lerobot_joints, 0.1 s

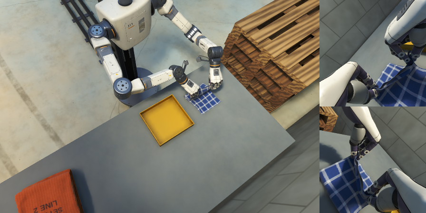R joints 79 20 -92 95 37 -63 70, 611 38 893, 15 5 -99, 94 31 15, 0, tips 15 38 125, 26 48 125, 9 51 127, -10 43 56, -22 41 51. L joints 43 26 -27 90 48 -72 -8, 658 152 907, 12 -9 -99, -80 58 -15, 0, tips 14 -39 125, 19 -52 126, 4 -51 126, -13 -47 121, -28 -49 109. Torso joints 664. Base. Camera 878 -531 2006, -28 29 -91, 68 73 2
{"right_j1.pos": 79.2, "right_j2.pos": 19.8, "right_j3.pos": -92.4, "right_j4.pos": 94.6, "right_j5.pos": 36.8, "right_j6.pos": -63.3, "right_j7.pos": 69.6, "right_grip.pos": 0, "right_thumb_x.pos": 14.6, "right_thumb_y.pos": 38.2, "right_thumb_z.pos": 125.2, "right_index_x.pos": 25.7, "right_index_y.pos": 47.6, "right_index_z.pos": 124.8, "right_middle_x.pos": 8.6, "right_middle_y.pos": 51.4, "right_middle_z.pos": 126.6, "right_ring_x.pos": -10.0, "right_ring_y.pos": 43.0, "right_ring_z.pos": 55.8, "right_little_x.pos": -21.7, "right_little_y.pos": 41.3, "right_little_z.pos": 50.7, "left_j1.pos": 43.0, "left_j2.pos": 25.6, "left_j3.pos": -26.9, "left_j4.pos": 89.7, "left_j5.pos": 48.2, "left_j6.pos": -72.3, "left_j7.pos": -7.9, "left_grip.pos": 0, "left_thumb_x.pos": 13.8, "left_thumb_y.pos": -39.2, "left_thumb_z.pos": 125.4, "left_index_x.pos": 19.1, "left_index_y.pos": -52.2, "left_index_z.pos": 126.1, "left_middle_x.pos": 4.0, "left_middle_y.pos": -51.1, "left_middle_z.pos": 125.6, "left_ring_x.pos": -12.9, "left_ring_y.pos": -46.7, "left_ring_z.pos": 121.2, "left_little_x.pos": -27.9, "left_little_y.pos": -48.7, "left_little_z.pos": 108.8, "t1.pos": 664.0, "forward.pos": 0.0, "left.pos": 0.0, "turn_left.pos": 0.0}

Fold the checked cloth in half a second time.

{"right_j1.pos": 78.5, "right_j2.pos": 18.7, "right_j3.pos": -92.5, "right_j4.pos": 90.3, "right_j5.pos": 38.7, "right_j6.pos": -61.2, "right_j7.pos": 66.9, "right_grip.pos": 0, "right_thumb_x.pos": 17.8, "right_thumb_y.pos": 62.1, "right_thumb_z.pos": 115.2, "right_index_x.pos": 20.8, "right_index_y.pos": 37.9, "right_index_z.pos": 121.0, "right_middle_x.pos": 4.6, "right_middle_y.pos": 39.0, "right_middle_z.pos": 119.4, "right_ring_x.pos": -10.1, "right_ring_y.pos": 43.2, "right_ring_z.pos": 55.7, "right_little_x.pos": -21.3, "right_little_y.pos": 41.3, "right_little_z.pos": 50.7, "left_j1.pos": 44.5, "left_j2.pos": 24.0, "left_j3.pos": -28.1, "left_j4.pos": 85.0, "left_j5.pos": 47.8, "left_j6.pos": -71.1, "left_j7.pos": -9.8, "left_grip.pos": 0, "left_thumb_x.pos": 17.8, "left_thumb_y.pos": -63.5, "left_thumb_z.pos": 115.8, "left_index_x.pos": 19.4, "left_index_y.pos": -37.3, "left_index_z.pos": 120.2, "left_middle_x.pos": 4.0, "left_middle_y.pos": -44.7, "left_middle_z.pos": 122.9, "left_ring_x.pos": -12.8, "left_ring_y.pos": -47.6, "left_ring_z.pos": 121.1, "left_little_x.pos": -27.6, "left_little_y.pos": -49.5, "left_little_z.pos": 109.2, "t1.pos": 664.0, "forward.pos": 0.0, "left.pos": 0.0, "turn_left.pos": 0.0}
